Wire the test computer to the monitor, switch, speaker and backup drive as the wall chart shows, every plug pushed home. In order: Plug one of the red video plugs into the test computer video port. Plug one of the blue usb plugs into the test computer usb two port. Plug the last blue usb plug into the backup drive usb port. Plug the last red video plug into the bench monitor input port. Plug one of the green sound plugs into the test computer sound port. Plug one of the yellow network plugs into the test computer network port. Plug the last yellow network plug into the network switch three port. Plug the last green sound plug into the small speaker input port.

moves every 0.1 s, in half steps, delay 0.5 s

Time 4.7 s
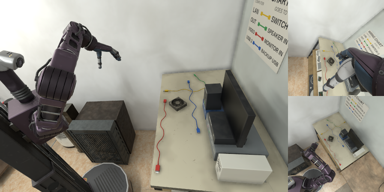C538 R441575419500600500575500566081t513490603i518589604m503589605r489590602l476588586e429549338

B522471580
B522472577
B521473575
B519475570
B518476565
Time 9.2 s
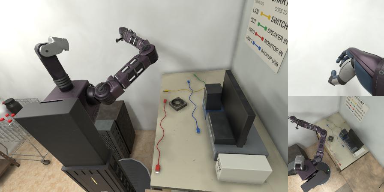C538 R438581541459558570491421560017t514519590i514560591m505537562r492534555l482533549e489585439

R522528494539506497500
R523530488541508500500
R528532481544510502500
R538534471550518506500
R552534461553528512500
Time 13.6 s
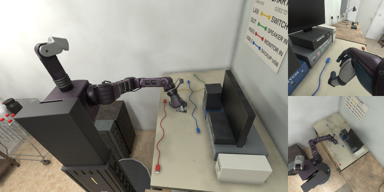C538 R532664408556583491485500401019t514517591i514562592m505537562r492534556l482533550e448639460

Re519396530
Re522396521
Re526398511
Re530406502
hold
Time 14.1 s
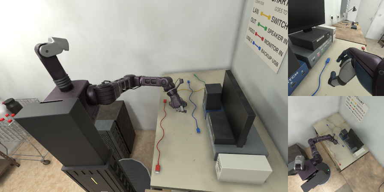C538 R532664408555583491484500401019t514517591i514562592m505537562r492534556l482533550e448635462

hold
hold
hold
hold
hold
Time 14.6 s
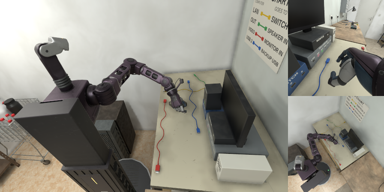C538 R532664408555583491484500401019t514517591i514562592m505537562r492534556l482533550e454609467

hold
R485504485496510499500t500498500i500502500
R470510468494524497500
R453516448491540494500t500499500
R443520436489550494500
R437524427487556495500
R438524423486558497500
R438522419488558498500
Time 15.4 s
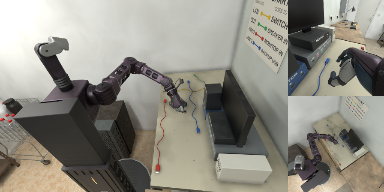C538 R531664407555583489482499402020t514517591i514562592m505537562r492534556l482533550e454608467

R439520417489558496500
R439520415489560494500
R443518414491558494500
R443518414494558497500
R444518412499560496500
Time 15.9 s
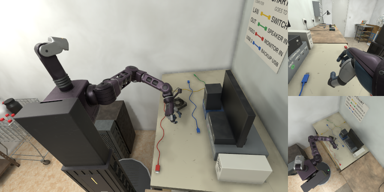C538 R517669390547578459443492419022t514516591i514563592m505537562r492534556l482533550e454623464

R444518410503560494500
R444518410509560494500
R447518414514556492500
R452516421514550489500
R463512438510538490500
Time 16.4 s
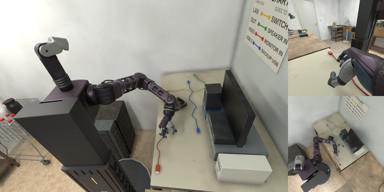C538 R501674368522572434410490458022t514516591i514563592m505537562r492534556l482533550e467633455

R473508458507526493500
R485504481505514497500
Re511492486
hold
hold
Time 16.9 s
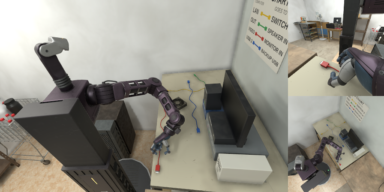C538 R487680346493576436400497507022t514516591i514563592m505537562r492534556l482533550e489633434

hold
hold
hold
hold
hold
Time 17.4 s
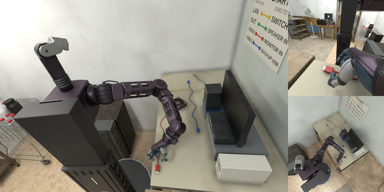C538 R483681340488579440402500520022t514516591i514563592m505537562r492534556l482533550e495631426

R493512493498498500500t500503499i500498499
R491524482498496500500t501507498i501493498m500500498r500500498l500500498
R492528480500496498500t500504499i500497499m501500500r500500499l500500499
R493526482500496498500t500507498i501493498m500500498r500500498l500500498
R494522489t499497501i499502501m500500501r500500501l500500501
R496518491
R497512495
Rm500500501
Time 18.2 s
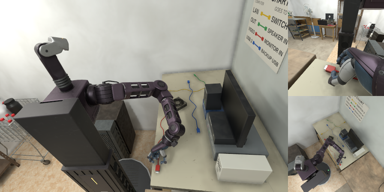C538 R482684338489578439402500518016t514520590i514559590m505537561r492534555l482533549e495632425

hold
hold
R498504500t501505500i500495500
R498506500
Ri501495500
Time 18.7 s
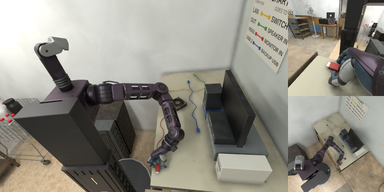C538 R482689336490579439401500517018t513518590i514561591m505537562r492534555l482533550e496634421

R498508500i501495500
Rt500501500i500495500
Rt500498500i500498500
Rt501503499i501495498m500500499
Rt501509497i502491496m500500497r500500498l500500498
Rt501514495i502488494
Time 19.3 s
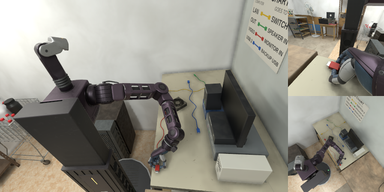C538 R482689336490579440401500517011t514522590i515556591m505537562r492534555l482533550e496634421

Ri502488494m500500497r500500497
R500504498i502487494m500500497l501500498
R500494498t501513494r500500498
R500476500m500500497r500500498l500500498
R498460500t501514494r500500498l500500498
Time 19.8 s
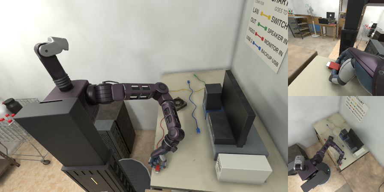C538 R481689336490579440401500517009t515523590i515552591m505537561r492534554l482533549e496634421

R496456501t501510496i502490495m500500497r500500498
R496468501t500506498i501493497r500500498l500500498
R498484502m500500498r500501498l500501498
Rm500501498
hold
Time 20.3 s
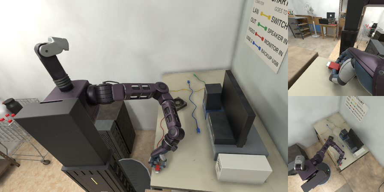C538 R482686335490579439401500516008t514524591i515553592m505537556r492533551l483533546e496633421

hold
R512492482500490498500t501506497r499501499l500501500
R526482462501478496500
R544474441503466493500
R558470434506456491500
R568474452505448493500t500508497i501492496r500501499
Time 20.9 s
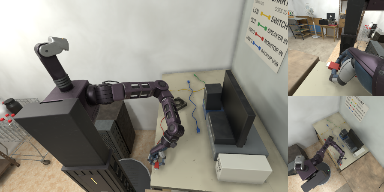C538 R482681335490579439401500516009t514523591i515553592m505537553r492534548l482534543e497631423

R572480483505442497500t500509496i502490495
R575490523504440503500t500510496i502489495
R576496547503440505500t501511495i502488494e477500555
R578500562503440507500t501513494i502487493
R577502564500440508500
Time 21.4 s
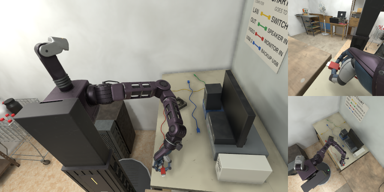C538 R491676325507580441400504495009t515523591i515553592m505538552r491535548l482535543e500627418

R577504564500440508500
R578504562500440508500
R576502560499440506500
R571504554499444506500
R562512536499456504500e497498506
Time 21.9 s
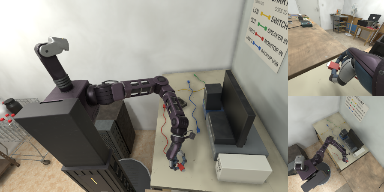C538 R511674330532583454416503446009t514524591i515553592m505538552r491536547l482535543e497625426

R555520519500468502500
R544524502500478498500
R533524498500484498500
R517514497
R504504499t501511495i502488494
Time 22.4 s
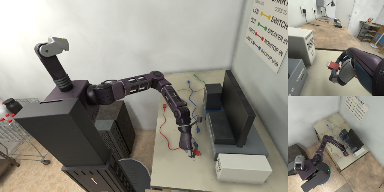C538 R532675345545586475453498412009t514524591i515553592m505538552r491536547l482535543e493621436

Rt501507497i502492496l500500499
Rt500506497i501493496
hold
R500500498500498498500
R509500498499498494500
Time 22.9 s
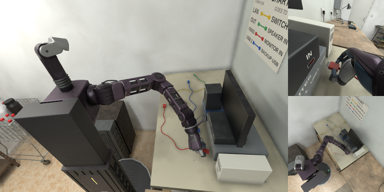C538 R543681347548586483471497404009t514524591i515553592m505538552r491536547l482535543e494623432

R511500498497498493500
R508498500
R504498501
R502498502500500498500
R500500502502496498500
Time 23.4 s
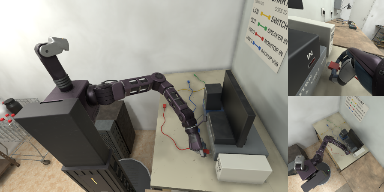C538 R543681347549586483472498404009t515524591i515553592m505538552r491536547l482535542e494623432

R500500500502488500500
R501498496500482500500e503500493
R501498494498480500500
R501498494498484500500e499516494
hold
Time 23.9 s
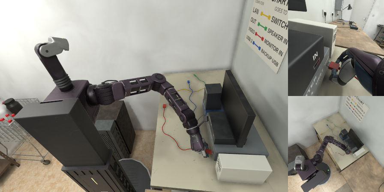C538 R546681347552584483472497404009t514524591i515553592m505538552r491536547l482535542e495624431

R500498498t502507497i502491496
Rt502508497i502490496
Rt502510496i502489494
Rt502513495i503486493l500500501
R500500502501508494500t503520489i504480487m500500501r500500501
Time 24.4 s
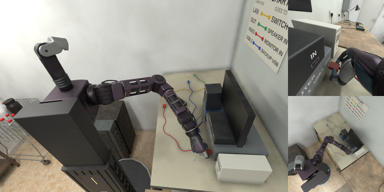C538 R546681346553584490485497401009t514524590i515553592m505538552r491536547l482535542e494626431

R500500502502516490500t504524486i504477483
R501500504502522488500i500477483
R499500504503522486500t504524486i503476483r500501499
R502498500502514490500m500500499
R504498499t504524485
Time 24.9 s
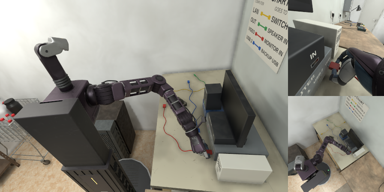C538 R546681346554584490486497401009t514524590i516553592m505538552r491536547l481535542e495626430

R508498500
R510498500
R512500500
R514500501t506524485i505475481e511482484
R516500501e511482484
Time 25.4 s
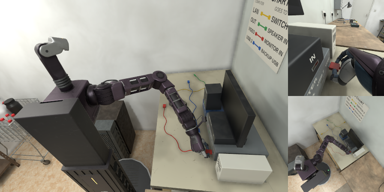C538 R547681347559579483472501404008t513525591i515553593m505538553r491536547l481535543e497619430

R514500501
hold
R510500502
hold
hold
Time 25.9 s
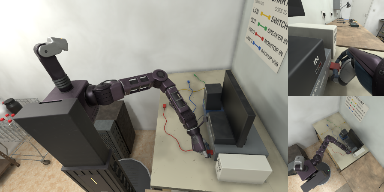C538 R548681346559579483471501404008t511525590i515554593m505538552r491537547l481535543e498616428

R500502502500496500500
R494502501500492500500e495510507
Re495510507
Re500502500
hold
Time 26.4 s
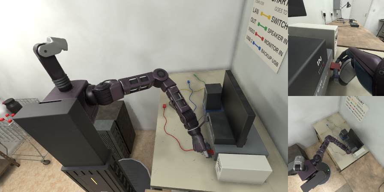C538 R549681346559579483471501404007t510526590i515554593m505538552r491537547l481535543e499615427

hold
hold
Rt505517491i503481487m500500502r500500501l501500501
R496498501t503504498i500495496m500499505r500498505l501498504
Rt502493500i499506498m500498507r500497506l500499504
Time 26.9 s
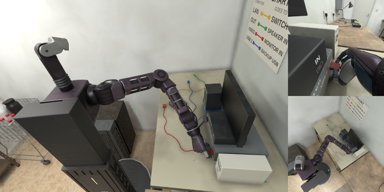C538 R549681346560579485474501403007t511526590i515554593m505538552r491537547l481535543e498617428

R498498502t501491501i498508499m500499507r500498506l500499503
Rt501490501i498509499m500500505r500499505
Rt501496500i499505500m500501503r500500504l500500501
Ri500501500r500500503l500500501
Rl500500501
Rt500501500i500499500l501499502
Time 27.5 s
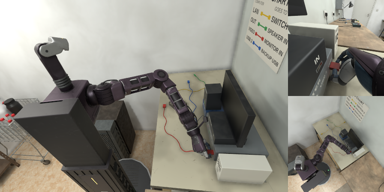C538 R548681346559579485474501403011t513523590i515557591m505536558r492534552l482534547e498617428

R496496501i500499500
R485480501r500501501e493496513
R476462508e487492526
R469454525502500500500r500500499e483476535
R469460547507502503500e480458541
R473478574515502507500e483426535
R481496598519504508500
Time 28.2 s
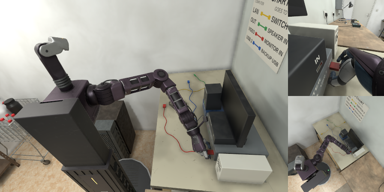C538 R548681346559579485474501403020t514517590i514562591m505537562r492533556l482533549e498616428

R490506612519502508500
R498510616515498507500
R509516614504494503500
R519522612494490501500
R528528607486488497500
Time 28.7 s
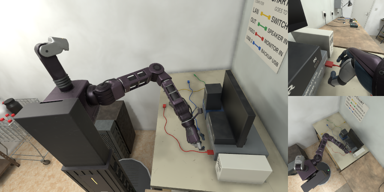C538 R542672356557581489473506404019t514517591i514562591m505537562r492534556l482533550e494608437

R534532600483486495500
R529536581483486493500
R521536559487490493500
R512538533
R500540512498498498500
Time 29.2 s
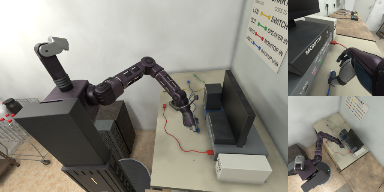C538 R544676385554584497476512404019t514517591i514562591m505537562r492534556l482533550e481607451

R477530504500498500500
R452516505
R433502507
R425500510
R423500509
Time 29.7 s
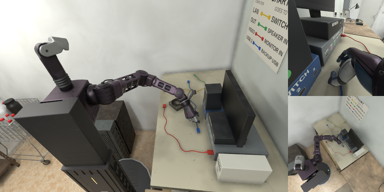C538 R551685403558581491485500401019t514517591i514562591m505537562r492534556l482533550e469629456

R425498508e442490525
R438480506
R454460505
R473452501
R488456500
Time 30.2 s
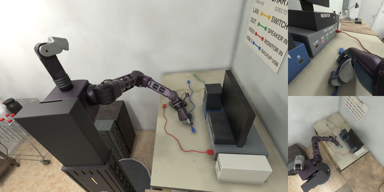C538 R539689405558581492486500401019t514517591i514562591m505537562r492534556l482533550e460629460

R496470497
hold
hold
hold
R498496498502512498500
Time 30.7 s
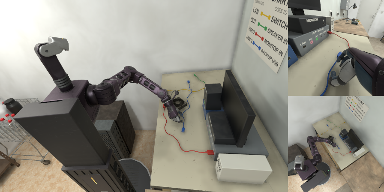C538 R525682407558581492486500401019t514517591i514562591m505537562r492534556l482533550e449620467

R496494497502526498500
R497490495504540499500
R495488493505550497500
R496486489505558497500
R498486489505560497500
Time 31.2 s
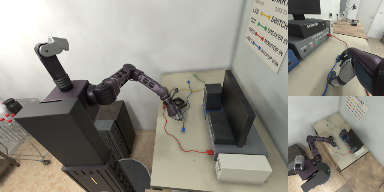C538 R525679407558581491485500401019t514517591i514562591m505537562r492534556l482533550e449619467

R498486489505560497500
R498486491503560494500
R496486489503560494500e568472476
R496490487503560496500e579452470
R499510473502558502500e588458456
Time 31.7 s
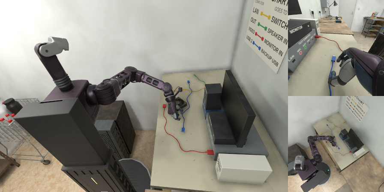C538 R524677405552581471447504415019t514517591i514562591m505537562r492534556l482533550e455623464

R499530461498552510500e593484439
R500536459498540512500e584498437
R500532467500526510500e564502445
R498518481501512506500e537502466
hold
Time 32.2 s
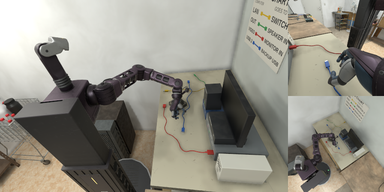C538 R524674402536580452414509450019t514517591i514562591m505537562r492534556l482533550e468618459

hold
hold
hold
R502512490500504500500
R503522482500510500500e522512472
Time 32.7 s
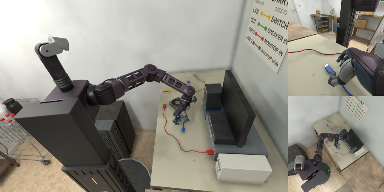C538 R523681394513581443402500478019t514517591i514562591m505537562r492534556l482533550e485616446

R504526478500510500500e527512466
R501524482500508500500e522510472
R499522485e514508478
R498520489e512508482
hold
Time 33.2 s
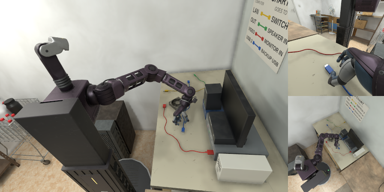C538 R523682394512581443402500479019t514517591i514562591m505537562r492534556l482533550e486616446

hold
hold
R498502500t500505500i500495500
R498504500
R498504500
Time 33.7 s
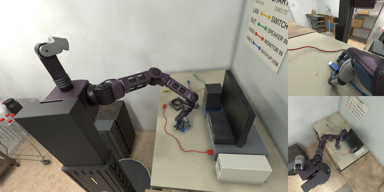C538 R524688389509581442401500485019t514517591i514562591m505537562r492534556l482533550e491619439

Ri500495500
Rt500501500
Rt500502500i500495500
Rt500503500i500495500
Ri500499500
Rt500503498i501497498r500500499
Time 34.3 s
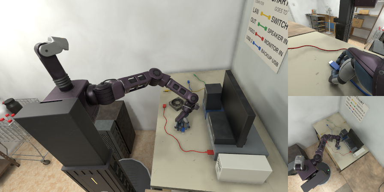C538 R524689389509581442401500485013t514522591i514557591m505537562r492533556l482532550e491619439

Rt500506497i501494496m500500497r500500497l500500498
Rt501508496i502491495
Rt501509497i502490496
Rt501509497m500500497r500500497l501500498
hold
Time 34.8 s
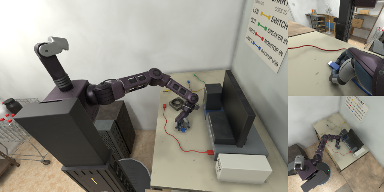C538 R524689389509581442401500485008t515524591i515552592m505537562r492533556l482532550e491619439

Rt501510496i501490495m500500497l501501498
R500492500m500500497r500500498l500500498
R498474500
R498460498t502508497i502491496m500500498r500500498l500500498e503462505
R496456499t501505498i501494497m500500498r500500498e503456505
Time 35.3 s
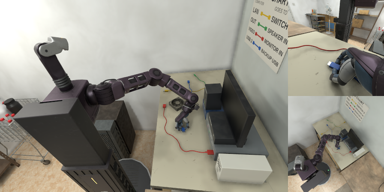C538 R524689389509581442401500485006t514525590i516551592m505537559r492533553l482533547e491619439

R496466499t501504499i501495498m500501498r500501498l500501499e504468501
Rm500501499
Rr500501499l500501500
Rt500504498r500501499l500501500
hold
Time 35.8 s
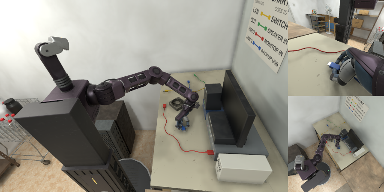C538 R524685389509581442401500485006t514525590i515551592m505537555r492533550l482533544e491615440

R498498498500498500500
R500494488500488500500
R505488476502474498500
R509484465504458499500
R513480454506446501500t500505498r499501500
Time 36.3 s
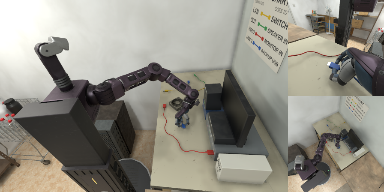C538 R524681389509581442401500485006t514525590i515551592m505538553r492534548l482534543e491611440

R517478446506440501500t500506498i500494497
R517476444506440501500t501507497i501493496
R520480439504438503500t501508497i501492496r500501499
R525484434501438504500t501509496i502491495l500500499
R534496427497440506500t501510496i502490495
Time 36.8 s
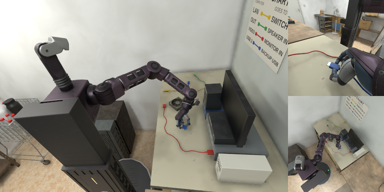C538 R526679384521582447407501464006t514525590i515551592m505538553r492535548l482535543e489607444

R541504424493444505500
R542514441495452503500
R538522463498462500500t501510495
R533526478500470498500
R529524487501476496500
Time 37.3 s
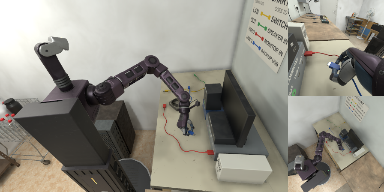C538 R532675371541585466434501425006t514525590i515551592m505538553r491536547l482535543e489600443

R518516493500484498500
hold
Rt500507497i501493497
Rt500504498i501496498
hold
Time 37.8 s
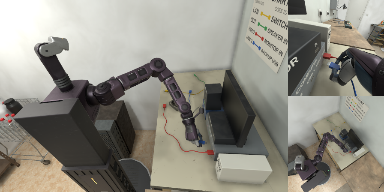C538 R542679358549585481468498405006t515525590i515550592m505538553r491536547l482535542e497602432

R500498500
R506498499502498502500l500500501
R509498498503496507500
R511498498502494509500
R508498500503496507500
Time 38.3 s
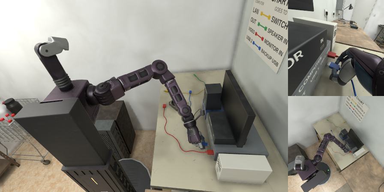C538 R544681357551585485474498403006t515525590i515551592m505538553r491536547l482535542e498603430

R506498501
R504498501
R502498502
R502498502500496500500
R502498500500488500500
